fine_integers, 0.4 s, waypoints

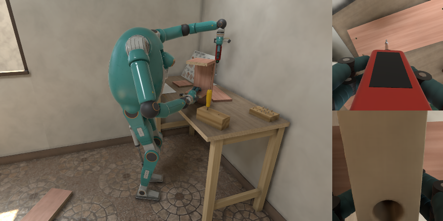R 365 29 864, 45 89 0, -1 0 100, 11, tips 0 -14 144, 12 14 146, -12 14 146. L 525 340 1060, -1 2 -100, -15 -99 -2, 35, tips 0 26 145, 12 -26 146, -12 -26 146. Base. Camera 234 -1325 1325, -6 91 -41, 100 7 1
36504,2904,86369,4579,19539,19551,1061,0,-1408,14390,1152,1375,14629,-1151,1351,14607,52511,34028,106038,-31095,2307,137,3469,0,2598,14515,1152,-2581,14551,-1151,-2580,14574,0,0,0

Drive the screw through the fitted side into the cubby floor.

36531,3050,86292,4602,19659,19464,0,0,2630,11425,1152,-2297,12384,-1151,-2219,12458,47738,25130,115875,-31066,-1007,16,1969,0,-1893,12017,1151,1445,12400,-1152,1297,12646,-1,8,1
